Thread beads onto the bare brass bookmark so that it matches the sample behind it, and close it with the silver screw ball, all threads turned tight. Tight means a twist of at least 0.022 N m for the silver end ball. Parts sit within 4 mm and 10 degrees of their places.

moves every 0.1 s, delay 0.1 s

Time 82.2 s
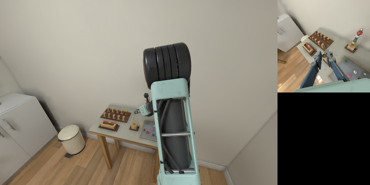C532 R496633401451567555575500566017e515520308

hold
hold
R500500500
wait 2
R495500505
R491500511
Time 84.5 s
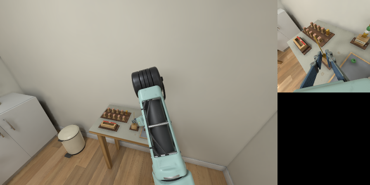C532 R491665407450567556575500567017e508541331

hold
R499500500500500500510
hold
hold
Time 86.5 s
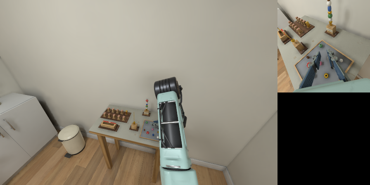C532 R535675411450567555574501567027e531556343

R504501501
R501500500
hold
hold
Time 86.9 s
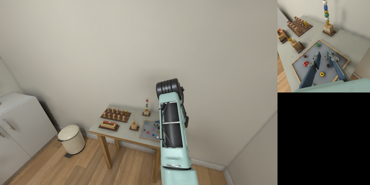C532 R537675411450567556575500566027e532556344

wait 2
R501505501
R501511501
R500514501
R500512500
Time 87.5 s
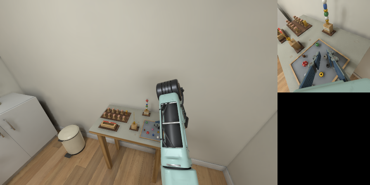C532 R537678412450567556575500567027e533559345

R500508500
R500505500
R500503500
hold
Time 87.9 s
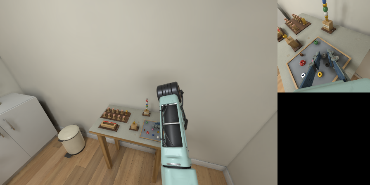C532 R537682412450567556575500567027e533561346

hold
R500500500500500500486
hold
hold
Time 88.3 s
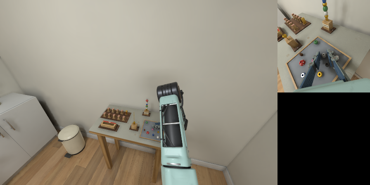C532 R537682412450567556575500566021e533561346

hold
hold
hold
R499488500500500500495
R497475500e491480491
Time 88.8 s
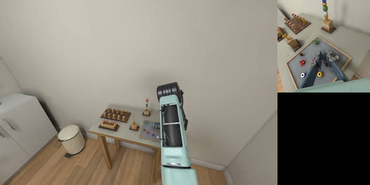C532 R537680411450567556575500566017e533560345

R489464497
R479461495
R471461494
R465465492
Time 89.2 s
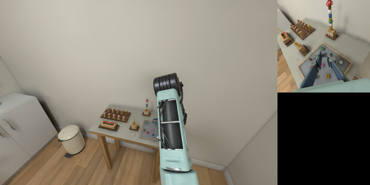C532 R531666410451567556575500566017e528549340

R463466491
R463466491
R463466492e481471469
R463466492e483473468
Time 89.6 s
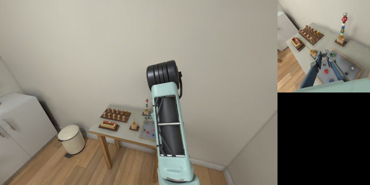C532 R513648406451567556575500566017e518531324

R464467492
R468469492
R474476494
R482484497
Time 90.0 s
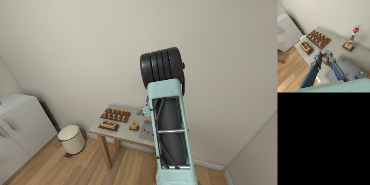C532 R499635402451567556575500566017e514521311

R491492499
R497497499
hold
R500500500
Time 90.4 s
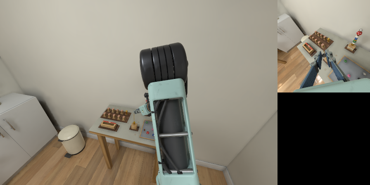C532 R496633401450567556575500567017e514520308

hold
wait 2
R495500506
R490500511
R488501512
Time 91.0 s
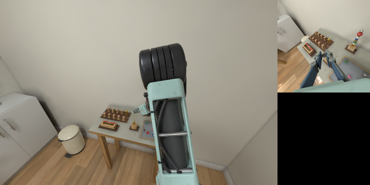C532 R495633403450567555575500567017e513520309

R489501511
R494502507
R498503504
R500504501
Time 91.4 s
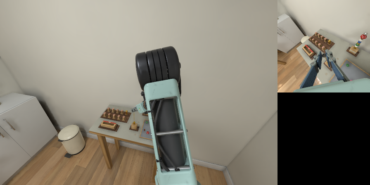C532 R491634407450567555575500567017e511522311

R500508500
R500515500
R501523500
R501531500
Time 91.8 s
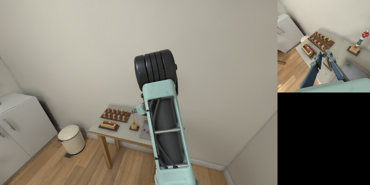C532 R491640407450567555575500567017e510526316

R500538499
R500540499e489525525
R501537500
R500529500
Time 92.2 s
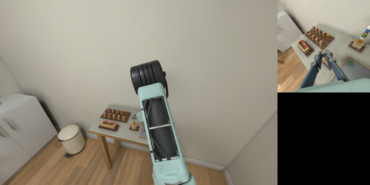C532 R491657407450567555575500567017e507536327

R500521500
R501510500
R501503500
hold
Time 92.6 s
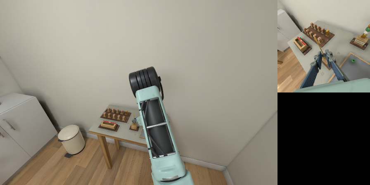C532 R491663407450566556575500567017e506540330

hold
R500500500500500499514
hold
R500500500500500500500
hold
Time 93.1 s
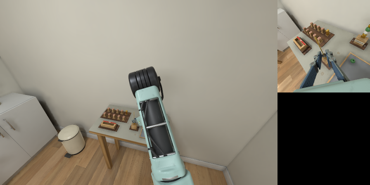C532 R491663407451567556575500567028e506540330

hold
hold
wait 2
R507498492
R516497486
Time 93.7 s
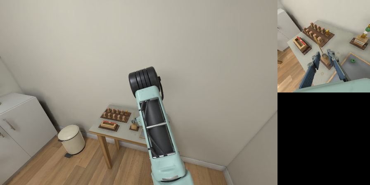C532 R493663406451567555575500567031e506540329

R528501493
R535508506
R538515518
R537518525e517526523
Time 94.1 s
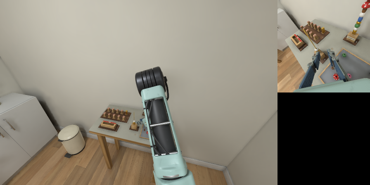C532 R505665406451567556575500567031e511541332

R531519527e514528522
R525519527e514528519
R519515522e511523514
R511510515
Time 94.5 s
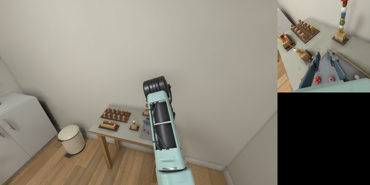C532 R518674419450567555574500567031e519555343

R505505508
R502502503
hold
hold
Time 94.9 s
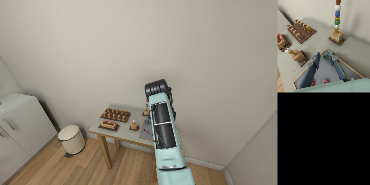C532 R520675421450567555575500567031e520557344

hold
hold
hold
R500506501
R499511501
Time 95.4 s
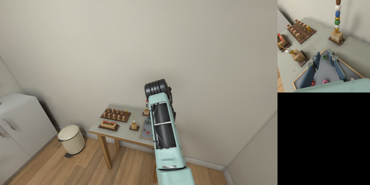C532 R520676422451567556575500567031e520558345

R499513501
R500511501
R501508500
R500505500
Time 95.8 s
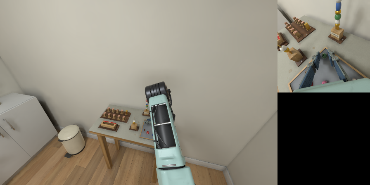C532 R519680422451567555575500567031e521561346

hold
R500502500
hold
R500500500500500500487
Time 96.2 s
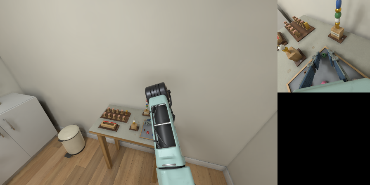C532 R519682422451567556575500567031e521562346

hold
hold
hold
hold
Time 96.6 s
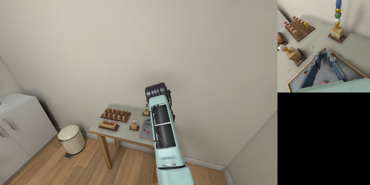C532 R519681422451567556575500567020e521562346

hold
R500500500500500500496
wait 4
R500487499
R499472498
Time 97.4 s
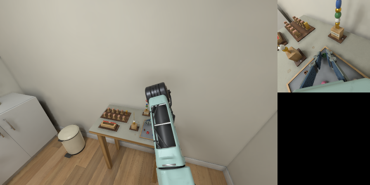C532 R519681421451567556575500567020e521561346

R494459493e492466482
R489454488e489461477
R484453483e489458471
R480455480e489460468
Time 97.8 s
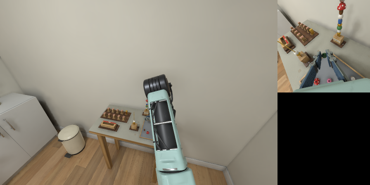C532 R516663418451567556575499566020e517544335

R475458479
R472459479
R471462479
R471465481
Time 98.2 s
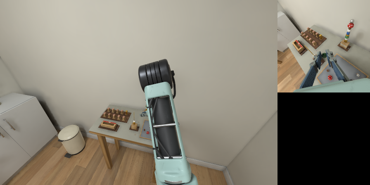C532 R505644408451567556575499566020e513527319

R475472485
R483481490
R492491496
R497497499
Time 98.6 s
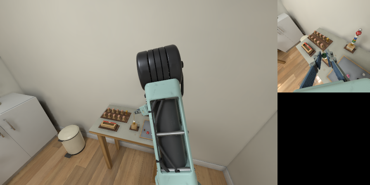C532 R496633402451567556575500566020e512520309

hold
hold
R500500500
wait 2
R495500505
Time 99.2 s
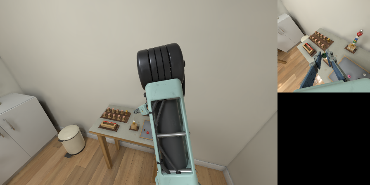C532 R496633402451567555575500567020e512520308

R491500510
R490501512
R491501511
R494501507
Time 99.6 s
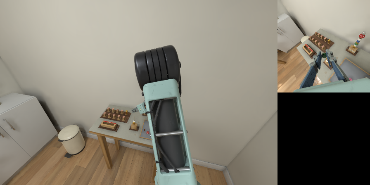C532 R492633407451567555574500567020e510522311

R497503503
R499505501
R500507501
R501513500
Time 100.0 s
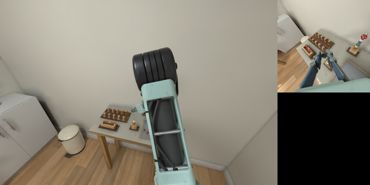C532 R491636407451567555575500567020e510524312

R501519500
R500527500e491515517
R500533499
R500535499
